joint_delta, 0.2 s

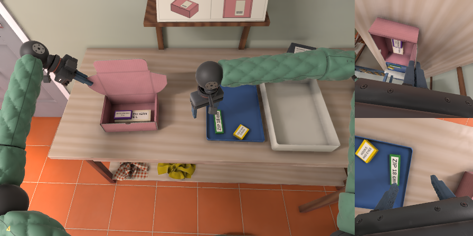R joints 109 39 -97 115 105 -88 73, 665 -77 121, 0 0 -100, -3 100 0, 76. L joints 96 43 -85 62 130 -96 -82, 936 323 167, -20 -61 -76, 95 -30 0, 2. Torso joints 451. Base. Camera 245 154 856, 50 -14 -86, -33 -94 -3

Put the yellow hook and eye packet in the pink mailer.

R507528495525502499586500 L500500500500500500500498
